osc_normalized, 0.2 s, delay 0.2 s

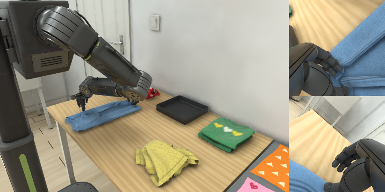R 230 129 800, 1 14 -99, 11 98 14, 28, tips 12 19 104, 18 60 105, 3 60 105, -10 60 102, -23 61 92. L 475 20 792, 2 20 -98, 7 98 20, 28, tips 12 -19 104, 18 -59 105, 3 -60 105, -10 -60 102, -23 -61 92. Base. Camera -165 -818 1311, 60 68 -42, 75 -67 -1

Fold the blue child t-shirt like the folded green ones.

[0.001, -0.001, 0.140, 0.000, 0.000, 0.000, 0.29, 0.000, 0.000, 0.000, 0.000, 0.000, 0.000, 0.000, 0.000, 0.000, 0.000, 0.000, 0.000, 0.000, 0.000, 0.000, 0.001, 0.001, 0.141, 0.000, 0.000, 0.000, 0.30, 0.000, 0.000, 0.000, 0.000, 0.000, 0.000, 0.000, 0.000, 0.000, 0.000, 0.000, 0.000, 0.000, 0.000, 0.000, 0.000, 0.000, 0.000]
